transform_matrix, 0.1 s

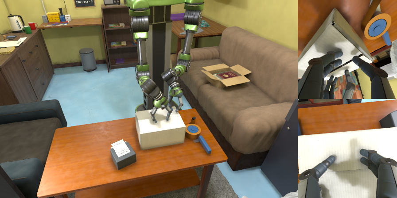R 581 -297 179, 24 -7 -97, -20 -98 2, 61, tips 0 -39 146, 12 38 146, -12 39 146. L 529 -175 179, 37 -29 -88, 83 53 18, 24, tips 0 21 145, 12 -20 147, -12 -20 146. Base. Camera 1362 -711 956, -75 32 -58, 40 92 -2
right matrix: 0.950 -0.204 0.237 0.581 -0.193 -0.979 -0.071 -0.297 0.246 0.022 -0.969 0.179; gripper: 0.061; thumb: 0.000 -0.039 0.146; index: 0.012 0.038 0.146; middle: -0.012 0.039 0.146
left matrix: -0.411 0.831 0.374 0.529 0.800 0.526 -0.288 -0.175 -0.436 0.181 -0.882 0.179; gripper: 0.024; thumb: 0.000 0.021 0.145; index: 0.012 -0.020 0.147; middle: -0.012 -0.020 0.146
base: 0.000 0.000 0.000

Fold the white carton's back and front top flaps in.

right matrix: 0.950 -0.209 0.233 0.579 -0.198 -0.978 -0.067 -0.297 0.242 0.018 -0.970 0.169; middle: -0.012 0.040 0.146
left matrix: -0.411 0.831 0.375 0.528 0.801 0.526 -0.285 -0.175 -0.434 0.184 -0.882 0.176; thumb: 0.000 0.022 0.145; index: 0.012 -0.021 0.147; middle: -0.012 -0.020 0.147
